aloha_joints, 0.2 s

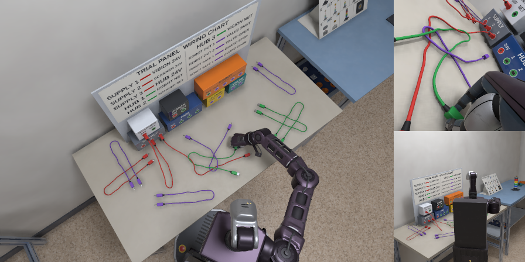R joints 77 9 -98 69 112 -51 -62, 485 116 13, 6 3 -100, -31 95 0, 4, tips 13 27 104, 13 50 106, 6 37 55, -8 35 49, -18 34 45. Torso joints 660. Base. Camera -6 95 1322, 34 17 -92, 42 -91 -1
[1.344, 0.164, -1.710, 1.208, 1.963, -0.886, -1.087, 0.05, 0.013, 0.027, 0.104, 0.013, 0.050, 0.106, 0.006, 0.037, 0.055, -0.008, 0.035, 0.049, -0.018, 0.034, 0.045, 0.660, 0.000, 0.000, 0.000]

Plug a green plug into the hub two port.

[1.365, 0.238, -1.762, 1.391, 1.812, -0.705, -1.041, 0.00, 0.013, 0.033, 0.102, 0.014, 0.042, 0.103, 0.006, 0.037, 0.054, -0.008, 0.036, 0.048, -0.018, 0.034, 0.044, 0.660, 0.000, 0.000, 0.000]
